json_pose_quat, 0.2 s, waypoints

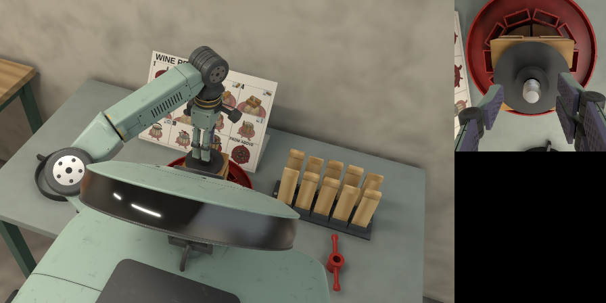R 621 147 263, 0 0 -100, -100 1 0, 56. Base. Camera -132 -113 1068, 67 18 -72, 32 -95 6
{"arm": {"position": [0.621, 0.147, 0.263], "rotation": [0.001, -0.703, 0.711, -0.001], "gripper": 0.056}, "base": [0.000, 0.000, 0.000]}

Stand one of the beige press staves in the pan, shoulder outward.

{"arm": {"position": [0.644, 0.101, 0.285], "rotation": [-0.003, -0.703, 0.711, 0.003], "gripper": 0.027}}
